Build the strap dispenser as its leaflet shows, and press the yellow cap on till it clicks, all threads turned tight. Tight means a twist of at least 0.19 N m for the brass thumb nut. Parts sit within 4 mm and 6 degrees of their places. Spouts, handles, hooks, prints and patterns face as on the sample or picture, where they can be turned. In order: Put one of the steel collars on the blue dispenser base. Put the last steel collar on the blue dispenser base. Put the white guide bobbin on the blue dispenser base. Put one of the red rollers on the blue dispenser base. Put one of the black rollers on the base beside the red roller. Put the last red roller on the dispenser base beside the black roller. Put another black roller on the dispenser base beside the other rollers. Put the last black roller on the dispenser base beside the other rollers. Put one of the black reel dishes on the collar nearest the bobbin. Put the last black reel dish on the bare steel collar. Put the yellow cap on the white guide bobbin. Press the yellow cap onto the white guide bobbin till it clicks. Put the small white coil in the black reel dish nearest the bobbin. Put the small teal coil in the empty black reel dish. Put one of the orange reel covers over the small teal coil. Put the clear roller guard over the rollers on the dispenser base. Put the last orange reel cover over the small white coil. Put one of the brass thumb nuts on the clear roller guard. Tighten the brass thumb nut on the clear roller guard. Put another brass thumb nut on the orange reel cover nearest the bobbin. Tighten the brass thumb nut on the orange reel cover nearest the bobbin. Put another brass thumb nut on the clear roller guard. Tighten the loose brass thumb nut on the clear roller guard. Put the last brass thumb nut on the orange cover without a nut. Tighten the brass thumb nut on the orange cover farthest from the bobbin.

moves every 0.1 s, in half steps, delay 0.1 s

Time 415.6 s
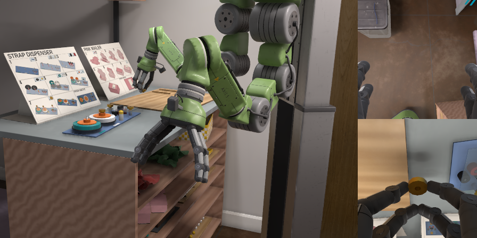C514 R454587737469594514458500409021t518482646i518520646m482506646r482495646e521569685 L494580464475591466410492543126t518574647i518426647m482426647r482574647e546567537

hold
hold
hold
R502496496
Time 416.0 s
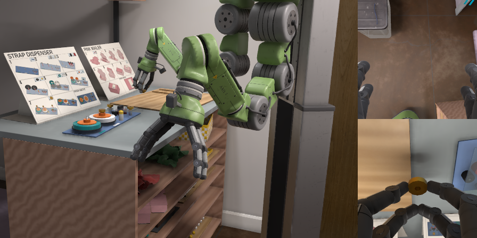C514 R453587737469594514459500409021t518482646i518520646m482506646r482495646e521569685 L493580463475591466410492543126t518574647i518426647m482426647r482574647e546567537

hold
hold
hold
B502503504
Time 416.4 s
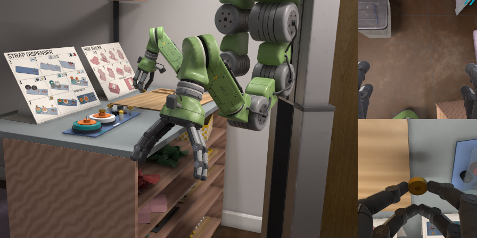C514 R453587737469594514459500409021t518482646i518520646m482506646r482495646e521569685 L493580464475591466410492543126t518574647i518426647m482426647r482574647e546567536

B508512515
B516525532
B523536546
B527544555
